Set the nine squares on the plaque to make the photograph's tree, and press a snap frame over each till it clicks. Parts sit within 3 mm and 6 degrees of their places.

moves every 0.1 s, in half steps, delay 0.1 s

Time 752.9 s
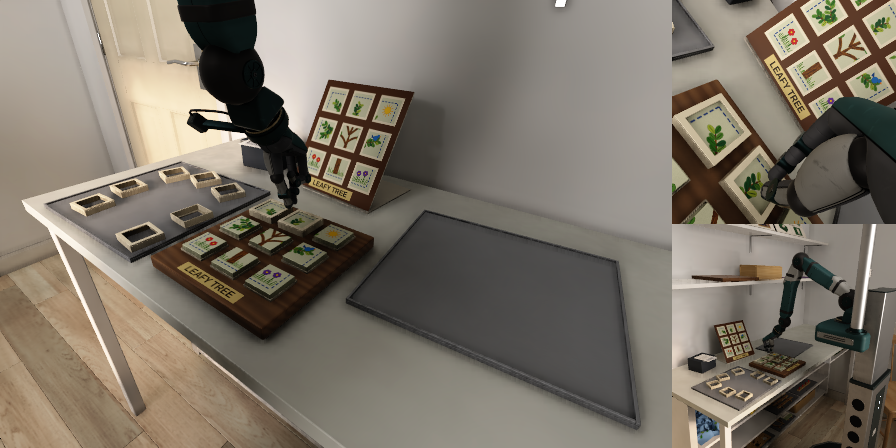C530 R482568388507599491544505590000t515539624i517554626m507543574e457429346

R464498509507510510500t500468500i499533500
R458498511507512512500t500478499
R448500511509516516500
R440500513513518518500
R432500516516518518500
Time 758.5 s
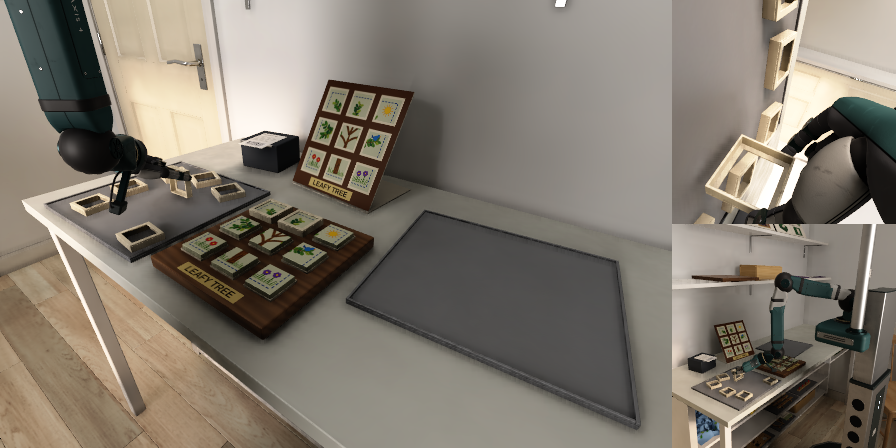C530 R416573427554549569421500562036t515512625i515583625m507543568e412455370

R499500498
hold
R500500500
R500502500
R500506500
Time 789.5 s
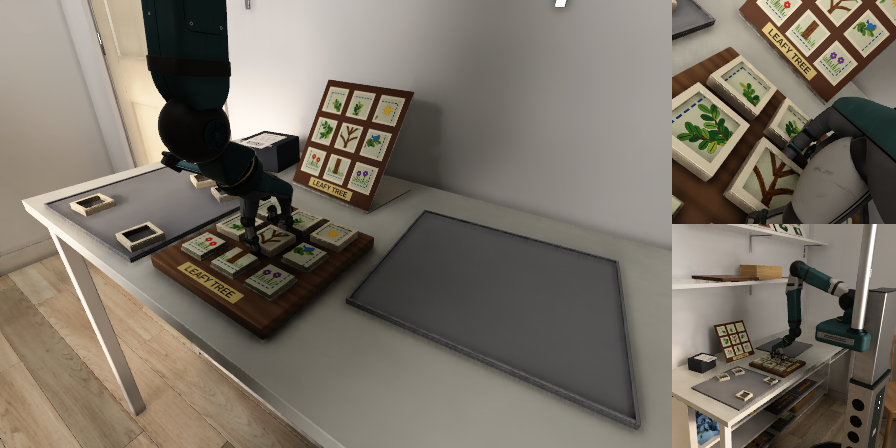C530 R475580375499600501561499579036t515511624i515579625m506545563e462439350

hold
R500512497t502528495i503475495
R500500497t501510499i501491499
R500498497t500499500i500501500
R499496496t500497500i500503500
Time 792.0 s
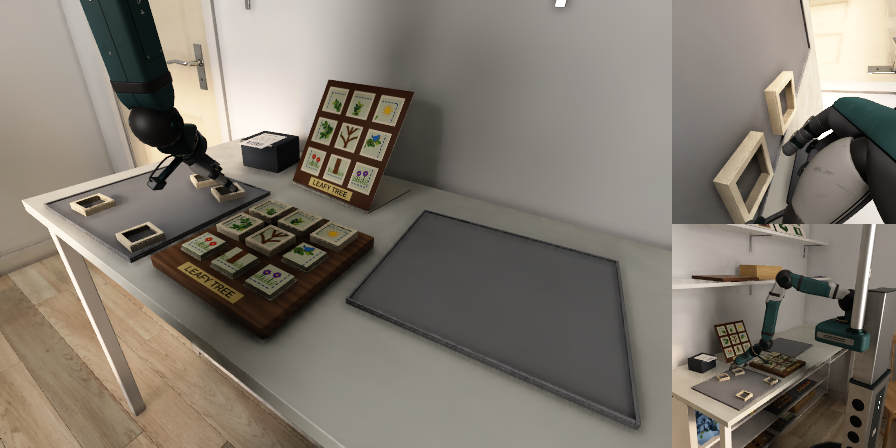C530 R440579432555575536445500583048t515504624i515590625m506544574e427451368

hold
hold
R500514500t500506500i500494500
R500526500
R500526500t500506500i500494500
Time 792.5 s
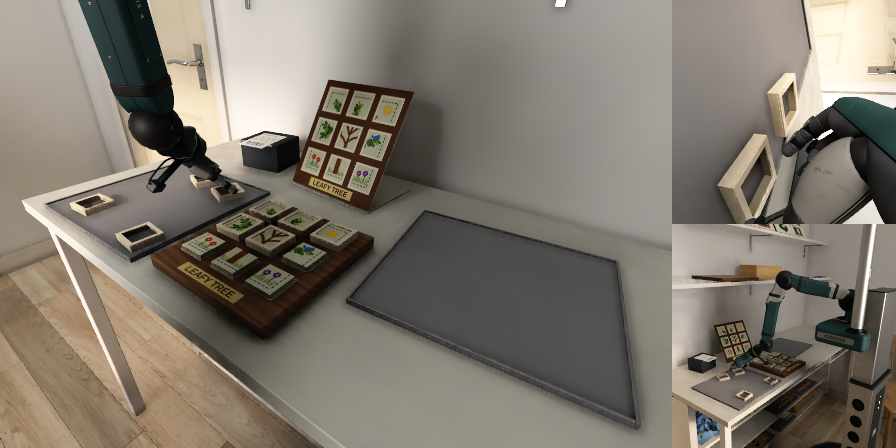C530 R440581432555575536445500583043t515507624i515586625m506544574e426452369

R500516500t500505500i500494500
Rt500505500i500494500
Rt500501500i500498500
Rt501504500i501495500m500500498
R501500502498502501500m500500497
R502500503492510513500t501505500m500500497
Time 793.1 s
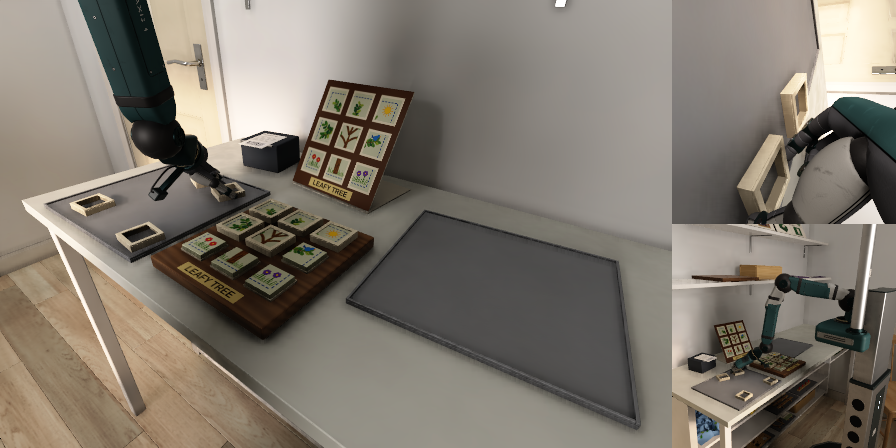C530 R440584432555575537445500583037t515511624i515582625m506544574e427456369

R504498505485522526500m500500497
R506496505479538543500i500495500m500500497
R508496507478554554500m500500497
R510496507481564559500
R509498506486566555500
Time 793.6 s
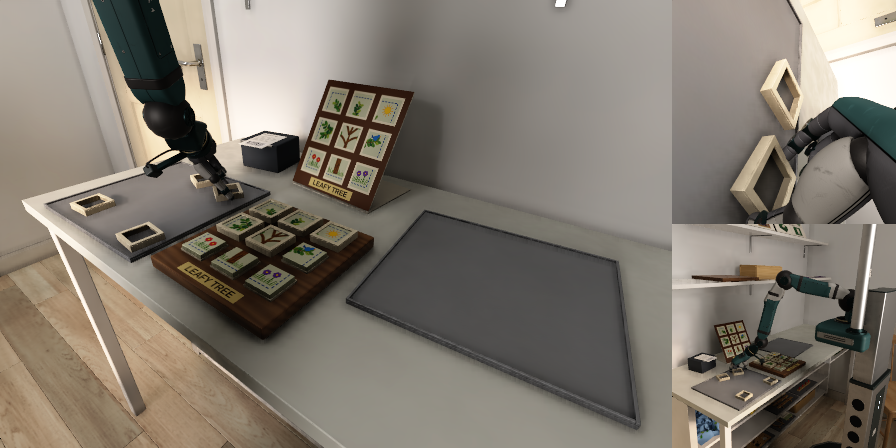C530 R440584432538592514468499595037t515511624i515582625m506544569e428452368

R508498504495556544500
R507498502498544531500
R503498500500524517500
hold
R500500500
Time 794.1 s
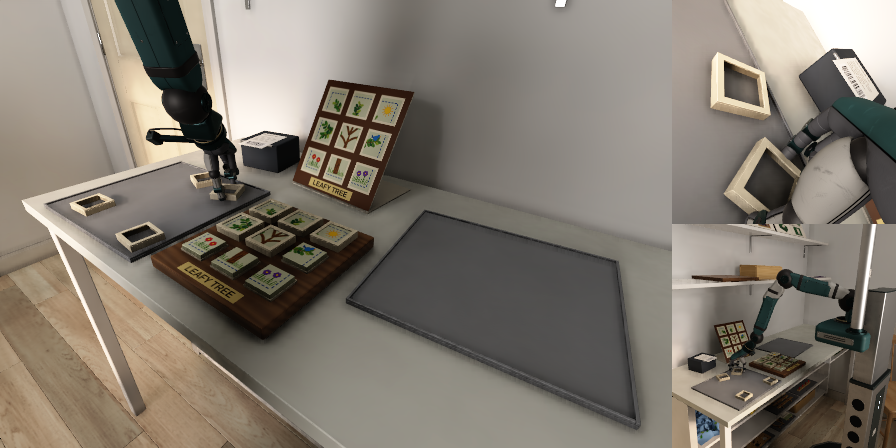C530 R441583432506600499511501599037t515511624i515581625m506544568e431451367

hold
Rt500507500i501494500
Rt500513499i501487499m500500499
R500498500t501521497i502480497m500501498
R500486500m500500497
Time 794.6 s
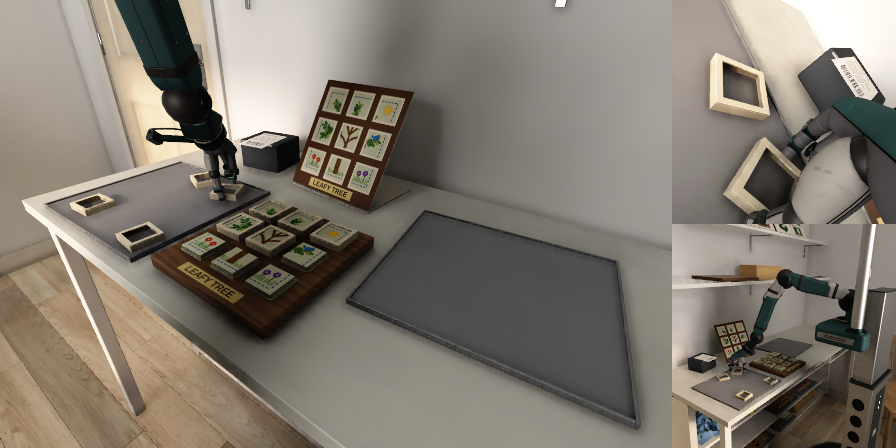C530 R441583432506600499511500599036t515511624i515581625m506544568e431451367

R504468495500502500500t501522497i502479497m500500497
R520446470502504499500t501521497m500501497
R543434441502508499500
R568438407502514499500
R587452383500520497500
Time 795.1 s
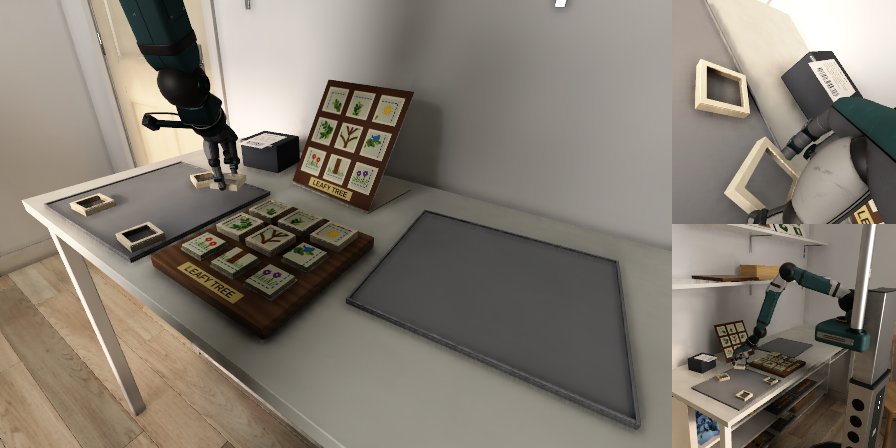C530 R445574427507600500514499599036t515512624i515581625m506545563e433440363

R596470368502524496500
R600486366502526496500
R601500365499528496500
R601508365499530496500
R602514366501534494500
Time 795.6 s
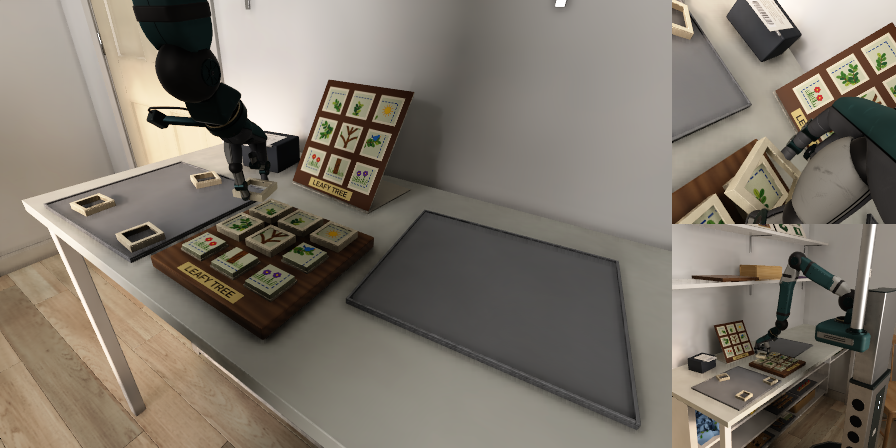C530 R467566395510600500535496594036t515512624i515581625m506545563e448428351

R598520370501534494500
R583526391499530496500
R564528415498522497500
R537520450498512497500
hold
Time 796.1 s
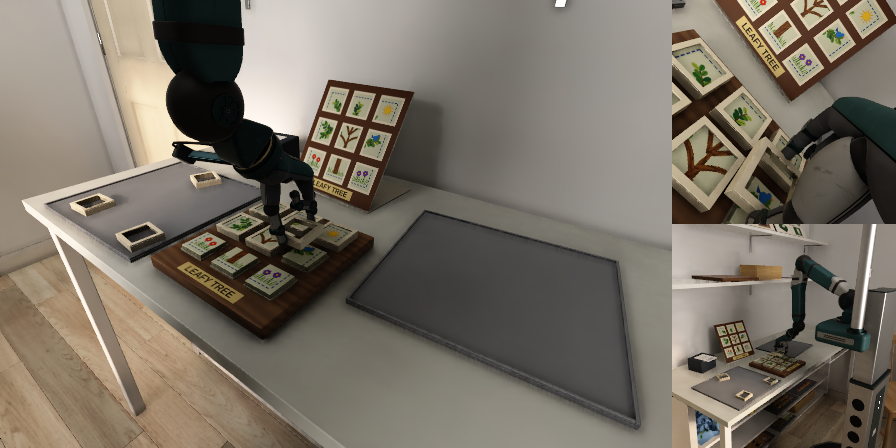C530 R488571367513599498558494582036t515512624i515581625m506545563e467432341

hold
R503500498
hold
hold
R498506497500502500500
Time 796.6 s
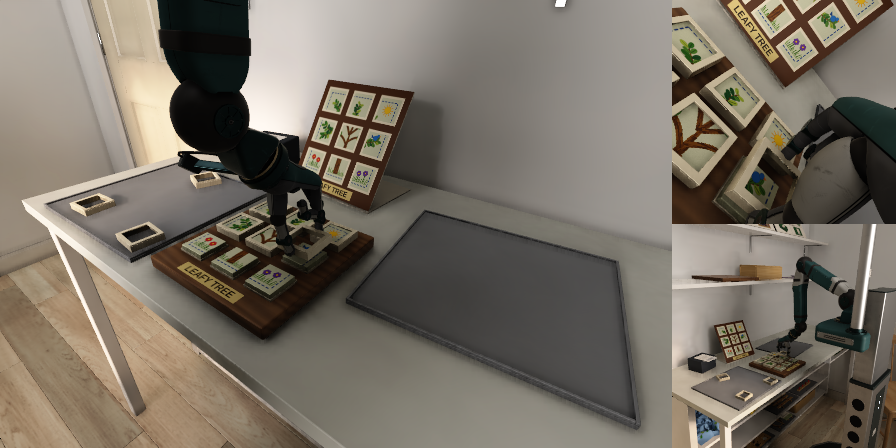C530 R490572364513599497559494581036t515512624i515581625m506545563e469433340

R496514495503504500500
R496522495
R499526498
R500520500
R502512499
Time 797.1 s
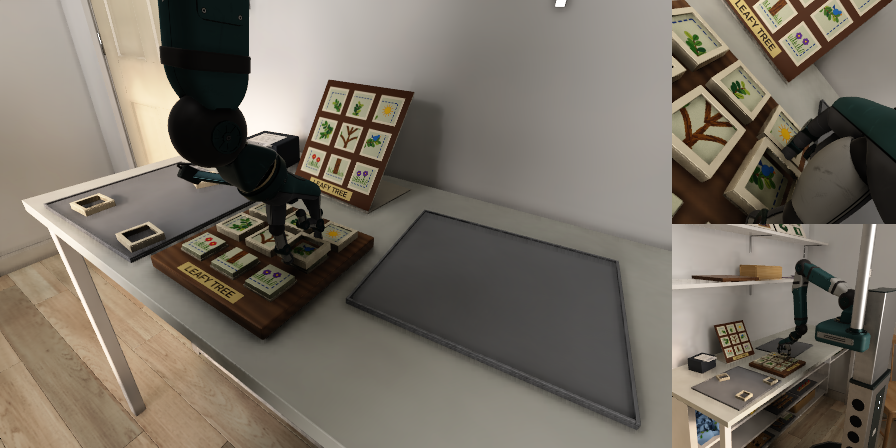C530 R489576363513599498560493579036t515512624i515581625m506545563e470437341

R504506499
R506502501
R504502502497500502500
R504502502494500505500
R501504502494500505500
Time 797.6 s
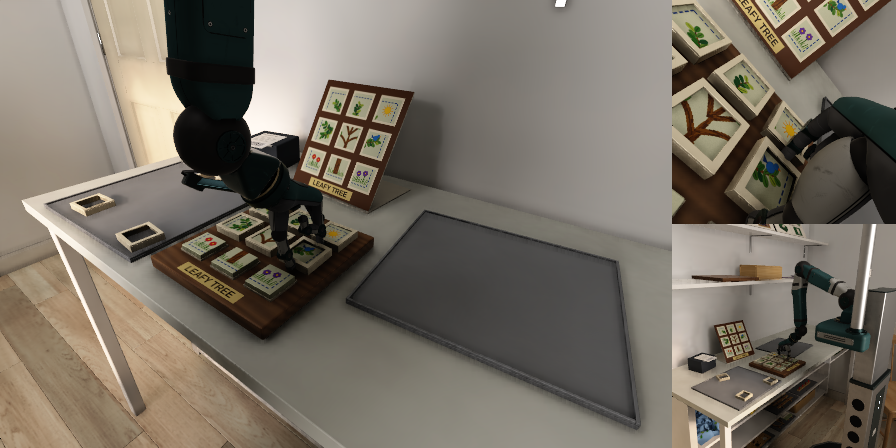C530 R490578363513599497560495579036t515512624i515580625m506545563e471439341

R501502502495500504500
R500502500497500502500
hold
hold
R500506500t502525496i502476495
R498512501t502533493i503468492
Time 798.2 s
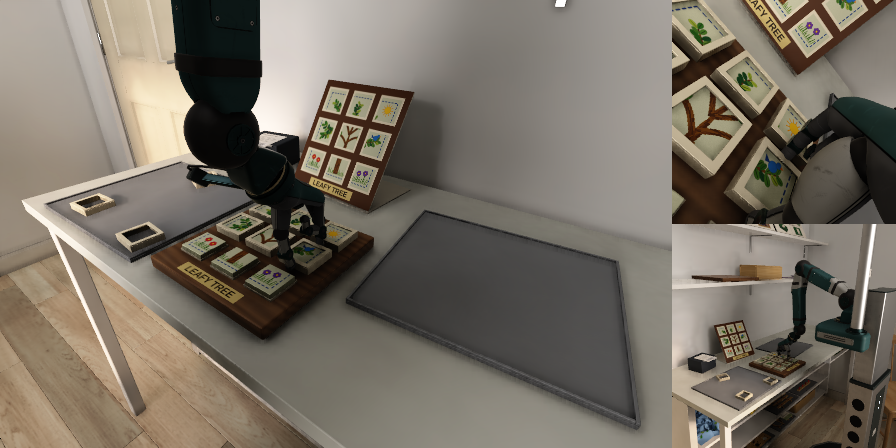C530 R490579363509599494560499580036t515512624i515580625m506545563e471438341

R498518501t503534492
R499522498t503535492i504468492
R499524498i505467492
R500526500
Rt503534492
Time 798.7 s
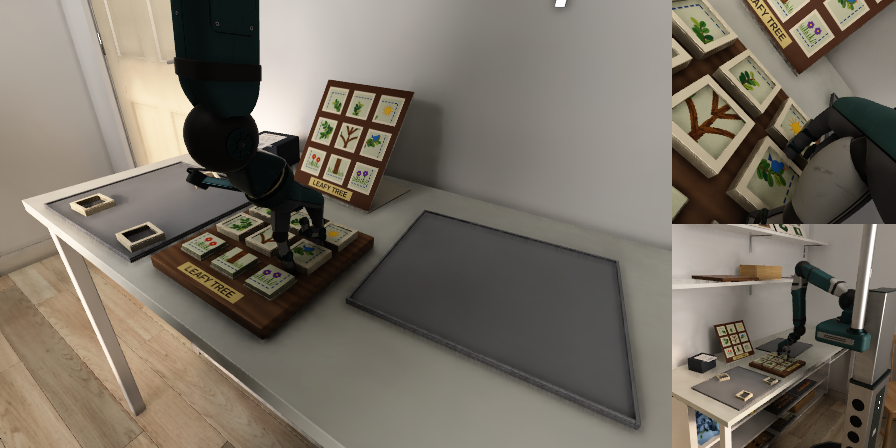C530 R490580363510599494560499580035t515512624i515580625m506545563e471439342

hold
hold
R497514500t501518498i501483498
R499500498t500501500i500500501
R499498498t500498500i500502500
R497498500t500496500i500503500
